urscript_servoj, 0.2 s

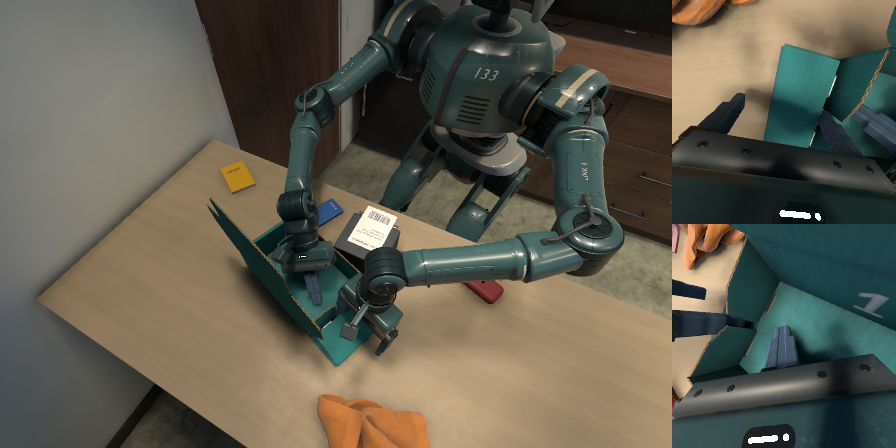R joints 72 5 -78 54 -94 50 2, 613 99 18, 26 60 -76, 69 -67 -30, 0. L joints 90 35 -98 74 -93 74 43, 592 216 39, 18 -2 -98, 5 -100 3, 103. Torso joints 309. Base. Camera 780 377 734, -37 -46 -81, -77 64 -1
servoj([1.2627, 0.0795, -1.3691, 0.9365, -1.6351, 0.8666, 0.0264]) # right
rq_move(255) # right
servoj([1.5716, 0.6175, -1.7145, 1.2968, -1.6266, 1.2861, 0.7452]) # left
rq_move(16) # left
set_torso([0.309])
set_base([0.000, 0.000, 0.0000])

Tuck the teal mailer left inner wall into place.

servoj([1.2403, 0.0468, -1.3832, 0.8731, -1.6258, 0.8850, -0.0042]) # right
rq_move(254) # right
servoj([1.6100, 0.6212, -1.7080, 1.2940, -1.6208, 1.3398, 0.7322]) # left
rq_move(40) # left
set_torso([0.308])
set_base([0.000, 0.000, -0.0001])
